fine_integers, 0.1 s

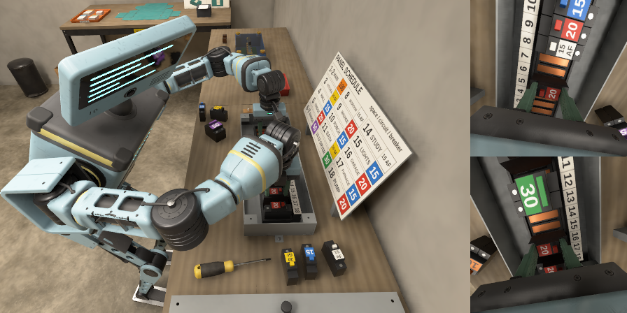R 599 -75 934, 1 1 -100, 99 14 1, 43. L 561 202 933, 1 0 -100, -99 -15 -1, 43. Base. Camera 563 -609 1565, -11 72 -68, 99 13 -2
59931,-7505,93421,20643,23675,245,4306,56115,20173,93300,-23740,20490,-98,4309,0,0,0

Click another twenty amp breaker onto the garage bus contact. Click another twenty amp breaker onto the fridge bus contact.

59943,-7503,91322,20681,23737,122,3205,56081,20079,91300,-23754,20517,21,3208,-4,-5,-1
